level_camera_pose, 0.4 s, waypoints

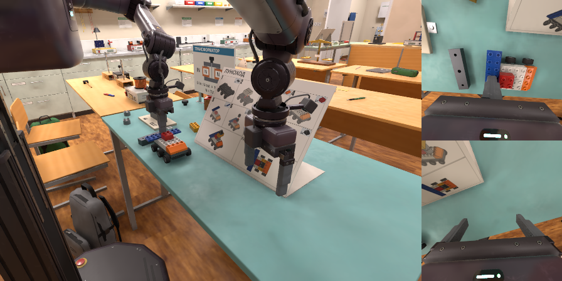R 110 290 428, 0 100 0, 39 0 -92, 110. L -176 328 766, 0 100 0, 59 0 -81, 0. Base. Camera 402, -1 44 90, 100 2 0
R528573357500600500539500408110 L456582441500600500559500419000 B500500500

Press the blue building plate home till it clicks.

L456583442500600500559500420000
